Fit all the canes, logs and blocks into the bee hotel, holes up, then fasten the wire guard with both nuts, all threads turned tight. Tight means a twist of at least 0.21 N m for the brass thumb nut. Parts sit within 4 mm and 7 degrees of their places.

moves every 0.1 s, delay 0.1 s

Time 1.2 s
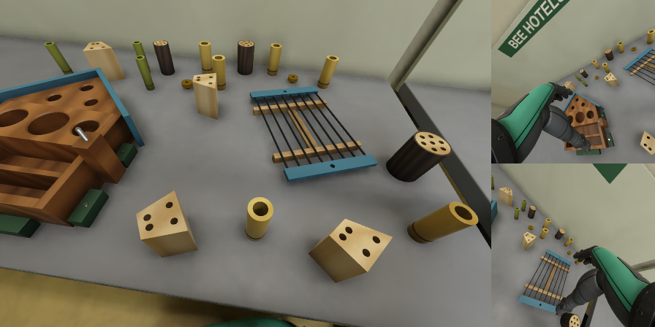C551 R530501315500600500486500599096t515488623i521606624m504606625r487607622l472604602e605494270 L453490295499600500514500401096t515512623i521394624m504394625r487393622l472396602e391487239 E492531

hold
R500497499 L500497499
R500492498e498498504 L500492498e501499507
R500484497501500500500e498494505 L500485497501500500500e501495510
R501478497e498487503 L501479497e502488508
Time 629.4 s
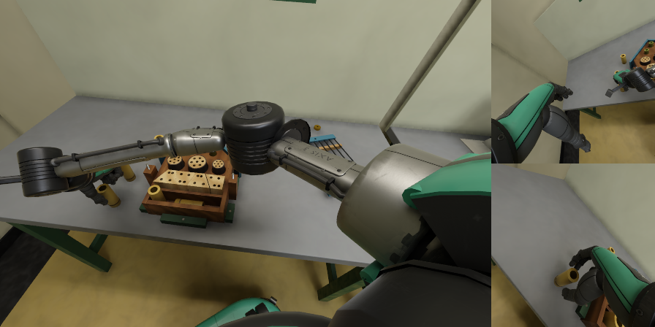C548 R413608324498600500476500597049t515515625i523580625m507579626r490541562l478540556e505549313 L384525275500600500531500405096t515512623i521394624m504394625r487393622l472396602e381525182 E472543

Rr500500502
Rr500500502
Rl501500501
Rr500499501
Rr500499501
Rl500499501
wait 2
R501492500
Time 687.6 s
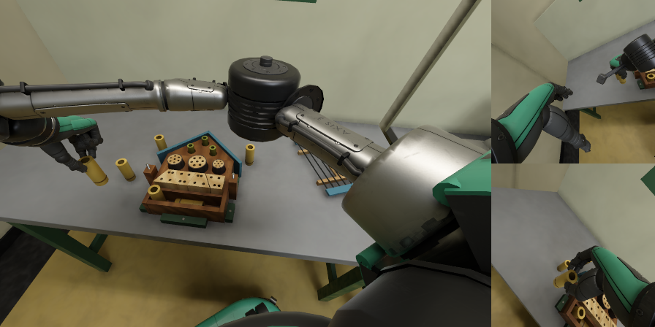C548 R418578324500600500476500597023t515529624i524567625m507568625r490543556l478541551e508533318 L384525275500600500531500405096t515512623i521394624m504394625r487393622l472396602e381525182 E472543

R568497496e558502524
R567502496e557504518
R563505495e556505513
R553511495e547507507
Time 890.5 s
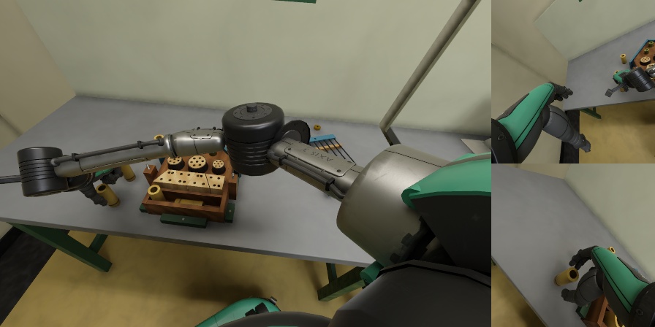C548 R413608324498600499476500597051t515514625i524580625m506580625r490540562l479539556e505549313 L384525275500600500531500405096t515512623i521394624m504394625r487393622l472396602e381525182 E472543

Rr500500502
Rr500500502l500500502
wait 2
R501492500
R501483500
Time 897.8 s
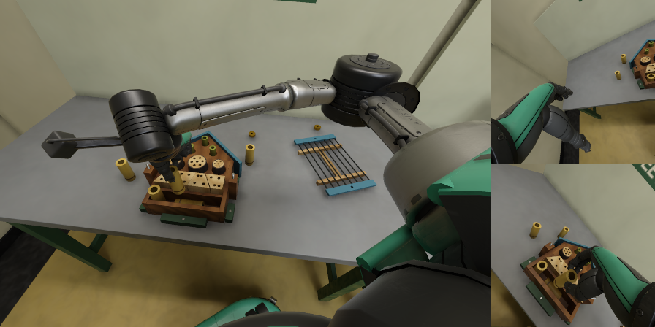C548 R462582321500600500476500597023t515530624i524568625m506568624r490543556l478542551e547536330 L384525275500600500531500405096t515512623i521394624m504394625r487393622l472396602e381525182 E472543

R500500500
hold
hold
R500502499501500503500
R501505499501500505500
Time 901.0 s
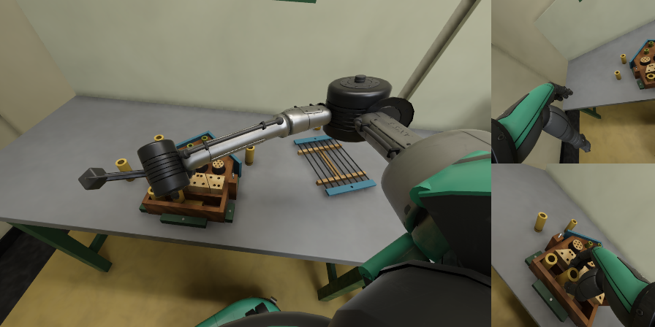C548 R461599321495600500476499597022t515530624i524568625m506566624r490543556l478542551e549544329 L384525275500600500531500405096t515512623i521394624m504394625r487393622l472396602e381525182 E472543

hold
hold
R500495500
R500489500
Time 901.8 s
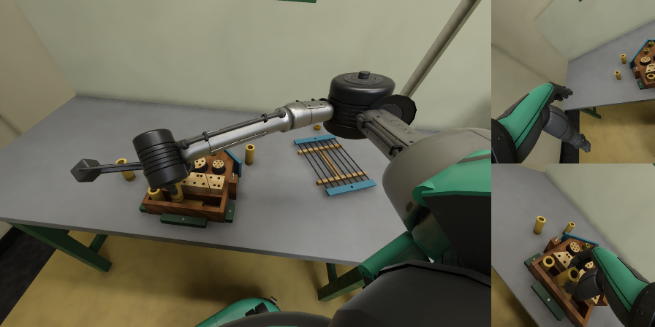C548 R461593321495600500476499597022t515530624i524568625m506566624r490543556l478542551e549542329 L384525275500600500531500405096t515512623i521394624m504394625r487393622l472396602e381525182 E472543

R500494500
hold
R500498500
hold
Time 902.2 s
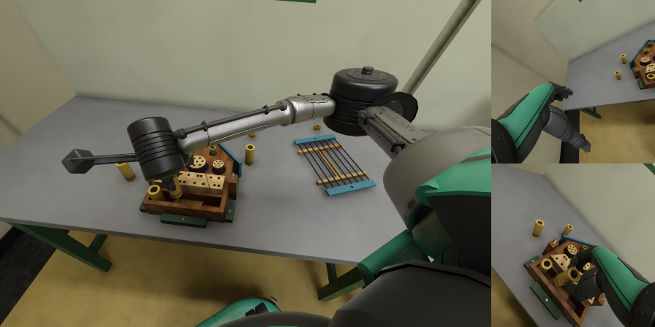C548 R461590321495600500476499597022t515530624i524568625m506566624r490543556l478542551e549541330 L384525275500600500531500405096t515512623i521394624m504394625r487393622l472396602e381525182 E472543

hold
hold
R500492499e499493501
R498482500
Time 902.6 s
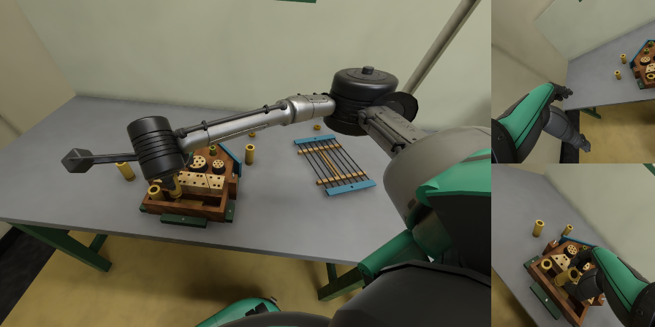C548 R461590321495600500476499597022t515530624i524568625m506566624r490543556l478542551e549541330 L384525275500600500531500405096t515512623i521394624m504394625r487393622l472396602e381525182 E472543

R486470501
R471465502
R453473503
R439486504e445491491
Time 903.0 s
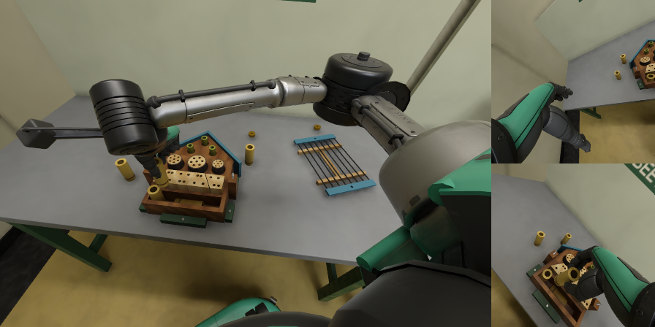C548 R453578321495600500476499597022t515530624i524568625m506566624r490543556l478542551e543536330 L384525275500600500531500405096t515512623i521394624m504394625r487393622l472396602e381525182 E472543

R432496504e439493485
R431501504500500500500e440495480
R435511504500500499500
R441522505500500499500
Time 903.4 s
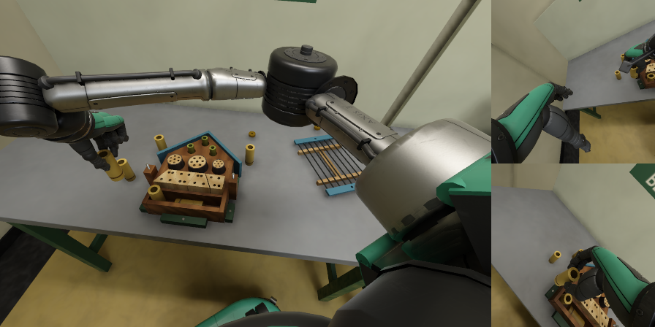C548 R427576323497600499476500597022t515530624i524568625m506566624r490543556l478542551e520533324 L384525275500600500531500405096t515512623i521394624m504394625r487393622l472396602e381525182 E472543

R462541503t502512497m500498500
R484556502500500500500
R498556501e498524495
R501546501
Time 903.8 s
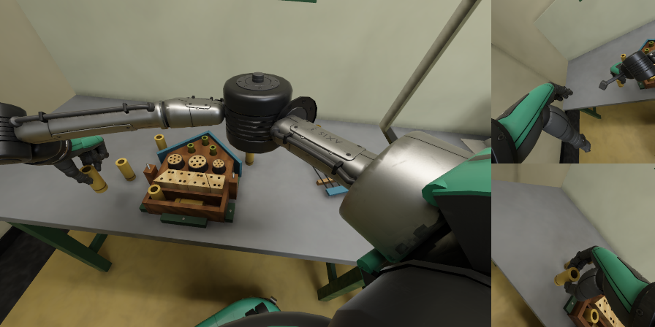C548 R413594324499600499476501597022t515530624i524568625m506566624r490543556l478542551e505539316 L384525275500600500531500405096t515512623i521394624m504394625r487393622l472396602e381525183 E472543

R501530500
R501518500
R500508500e502511498
R500505500e502512498
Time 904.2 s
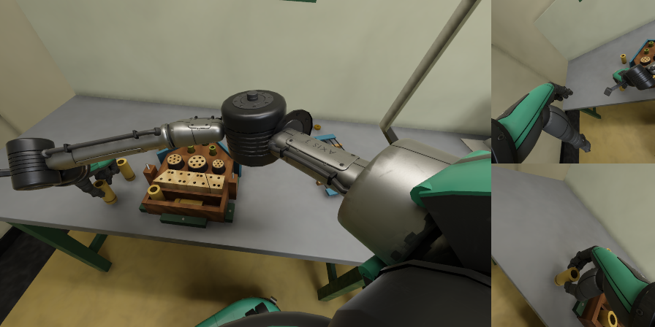C548 R414605324498600499476501597022t515530624i524568625m506566625r490543556l478542551e505545314 L384525275500600500531500405096t515512623i521394624m504394625r487393622l472396602e381525182 E472543

hold
hold
hold
hold
R501502500500500499500
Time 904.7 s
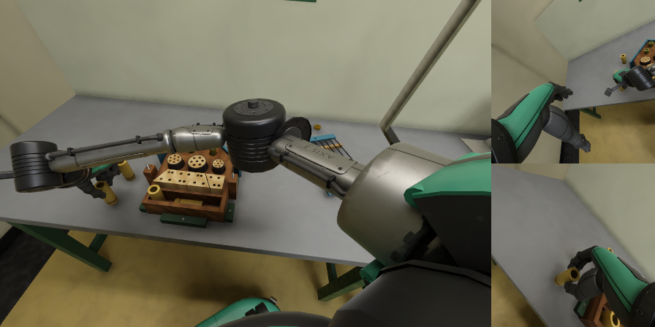C548 R413606324498600499476501597022t515530624i524568625m506566625r490543556l478542551e505548314 L384525275500600500531500405096t515512623i521394624m504394625r487393622l472396602e381525182 E472543

R501505500501500498500
R500507500501500498500
R500505500
R500503500
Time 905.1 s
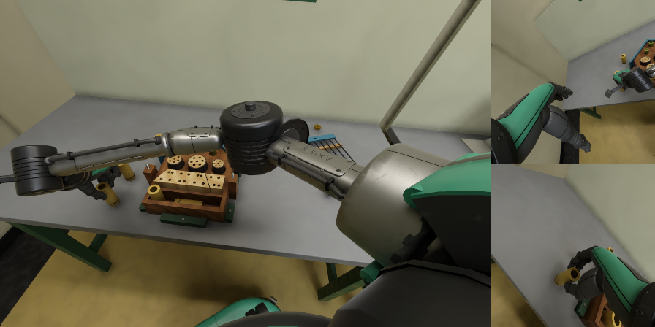C548 R414608324500600500476500597022t515530624i524568625m506566625r490543556l478542551e504549313 L384525275500600500531500405096t515512623i521394624m504394625r487393622l472396602e381525182 E472543

R500502500
hold
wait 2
Rt501506498i499495499m500498499
Rt501500500i500499500m500499500
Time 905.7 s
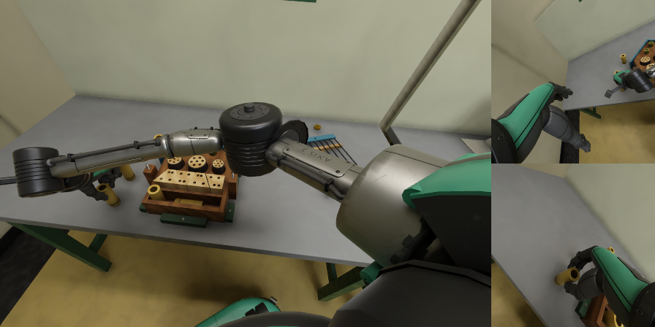C548 R413608324500600500476500597022t516530624i524568625m506566625r490543556l478542551e504549312 L384525275500600500531500405096t515512623i521394624m504394625r487393622l472396602e381525182 E472543

Rt500499500i500501500m500501500
Rt500499500i500502500m500502500
Rt500498500i500502500m500503500
Rt500498500i500503500m500503500
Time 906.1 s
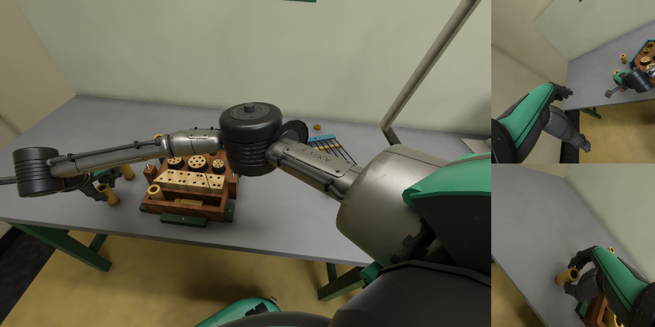C548 R413608324500600500476500597026t516528624i524570625m506568624r490543556l478542551e504549312 L384525275500600500531500405096t515512623i521394624m504394625r487393622l472396602e381525182 E472543

Rt500490500i500509500m500509500r500498504l501498502
Rt500487500i500511500m500511500r500499503l500499503
Ri499507500r500498507l501498505
Ri499502500l500499504
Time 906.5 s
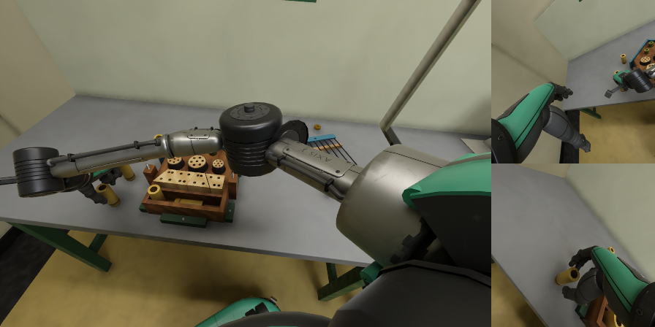C548 R413608324500600500476500597046t516517624i524580625m506578625r490542559l478541553e504549312 L384525275500600500531500405096t515512623i521394624m504394625r487393622l472396602e381525182 E472543

Rr500500504
Rr500500502l500500502
Rm500500501r500500502
Rl501500502
Rr500500502
hold
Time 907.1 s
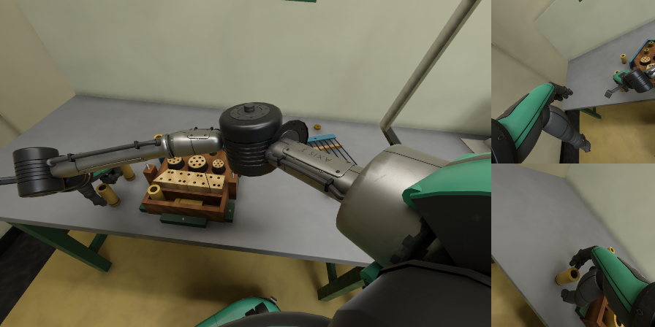C548 R413608324500600500476500597051t516514624i524580625m506580625r490541565l479540559e504549312 L384525275500600500531500405096t515512623i521394624m504394625r487393622l472396602e381525182 E472543

hold
R500492500
R500483500
R501468500r500499500
R501458500
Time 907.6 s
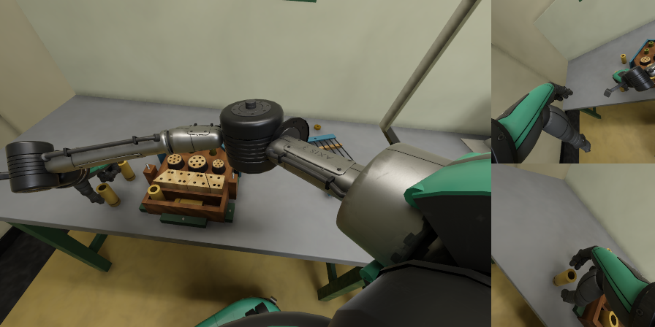C548 R414604324500600500476500597051t516514624i524580625m506580626r490541566l479540559e504548313 L384525275500600500531500405096t515512623i521394624m504394625r487393622l472396602e381525182 E472543

R500456500e499478504
R500462500
R500472500
R500483500
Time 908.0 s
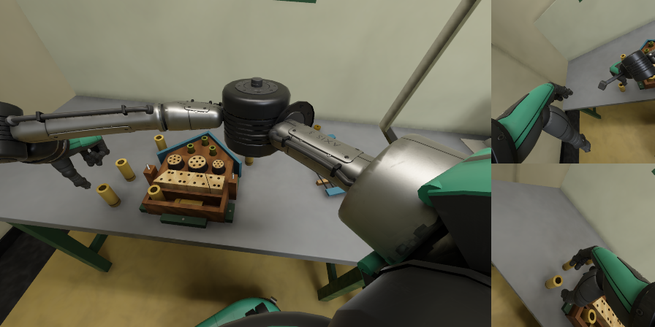C548 R413588324500600500476500597051t516514624i524580625m506580626r490540566l479540559e504541315 L384525275500600500531500405096t515512623i521394624m504394625r487393622l472396602e381525182 E472543

R500492500
hold
hold
hold
R499506500
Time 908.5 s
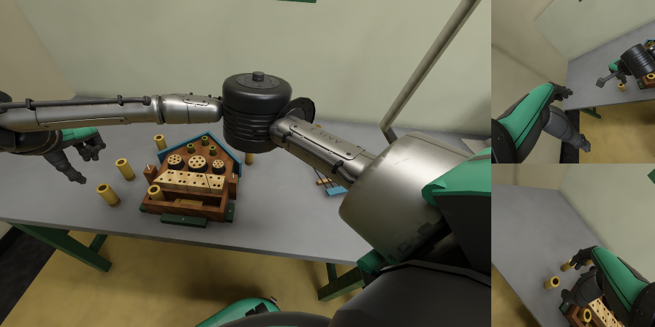C548 R413585324500600500476500597051t516514624i524580625m506580626r490540566l479540559e504539315 L384525275500600500531500405096t515512623i521394624m504394625r487393622l472396602e381525182 E472543

R498514500t500505500i500498500m500497499r500500499
R498524500t499502500m500497499r500501500
R498528500t500502500i500499500m500499500
R499522500t500505500i500497500m500497500r500500499l500500499
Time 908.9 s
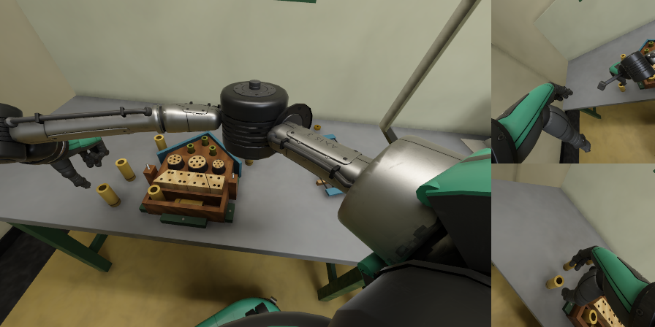C548 R413592324500600500476500597047t515516624i524579625m506578625r490540566l479540559e504541314 L384525275500600500531500405096t515512623i521394624m504394625r487393622l472396602e381525182 E472543

R500513500t500500501i500500501m500500501r500499500l500499501
R501506500t500504500i500498500m500498500r500500499l500499500
R501504500t500499500r500500501l500500501
Rm500499500
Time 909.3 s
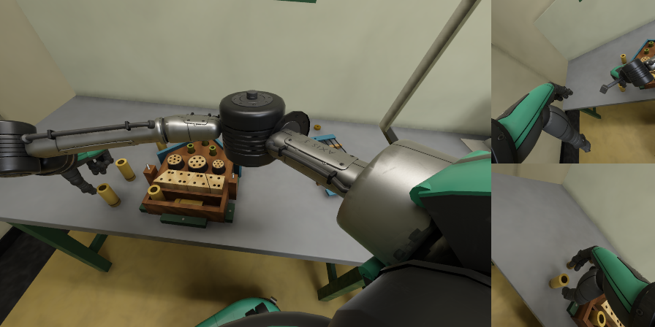C548 R413597324500600500476500597043t515519625i523577625m506576625r490540565l479539559e504545313 L384525275500600500531500405096t515512623i521394624m504394625r487393622l472396602e381525182 E472543

hold
hold
R500505500t500502500m500499500
R500512501t500506499i500498500m500497499r500500498l500500499
R500517501t500503500i500496500m500497500r500500499l501500500e499504498
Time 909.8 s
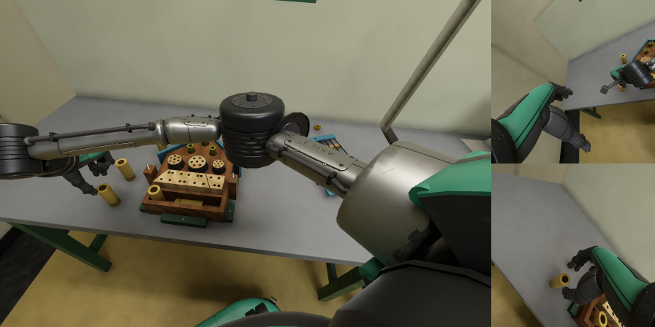C548 R413599324500600500476500597042t515519624i523576625m506575625r490540566l478539560e504545313 L384525275500600500531500405096t515512623i521394624m504394625r487393622l472396602e381525182 E472543

R500517501t500503500i500498500m500498500l501500500
R500513500t500500501r500500501
R500509499
R500504499t500505499i500497500m500497499r500500499l500500499
